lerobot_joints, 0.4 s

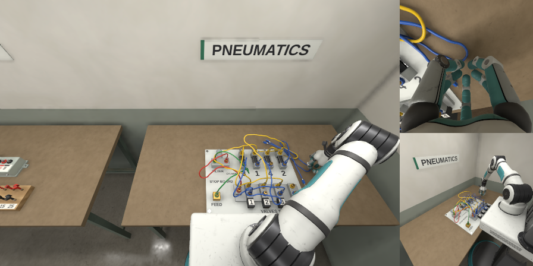R joints 49 65 72 0 43 116, 483 -485 56, 0 0 -100, -96 -26 0, 22, tips 0 -20 145, 17 -6 144, 11 15 144, -11 15 144, -16 -5 145. Torso joints 842. Base. Camera 19 184 934, 64 0 -77, 0 -100 0
{"j1.pos": 48.9, "j2.pos": 64.6, "j3.pos": 71.9, "j4.pos": 0.0, "j5.pos": 43.4, "j6.pos": 115.8, "grip.pos": 14, "thumb_x.pos": 0.0, "thumb_y.pos": -19.7, "thumb_z.pos": 144.9, "index_x.pos": 17.1, "index_y.pos": -5.7, "index_z.pos": 144.4, "middle_x.pos": 10.8, "middle_y.pos": 15.2, "middle_z.pos": 144.0, "ring_x.pos": -10.7, "ring_y.pos": 14.5, "ring_z.pos": 144.3, "little_x.pos": -16.3, "little_y.pos": -5.4, "little_z.pos": 144.5, "t1.pos": 841.6, "forward.pos": 0.0, "left.pos": 0.0, "turn_left.pos": 0.0}

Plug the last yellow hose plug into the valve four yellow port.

{"j1.pos": 48.1, "j2.pos": 70.8, "j3.pos": 66.2, "j4.pos": 0.2, "j5.pos": 43.2, "j6.pos": 122.6, "grip.pos": 18, "thumb_x.pos": 0.0, "thumb_y.pos": -22.7, "thumb_z.pos": 145.9, "index_x.pos": 21.2, "index_y.pos": -6.7, "index_z.pos": 146.4, "middle_x.pos": 12.8, "middle_y.pos": 18.2, "middle_z.pos": 146.0, "ring_x.pos": -12.7, "ring_y.pos": 18.5, "ring_z.pos": 146.3, "little_x.pos": -21.3, "little_y.pos": -6.4, "little_z.pos": 146.5, "t1.pos": 841.7, "forward.pos": 0.0, "left.pos": 0.1, "turn_left.pos": 0.0}
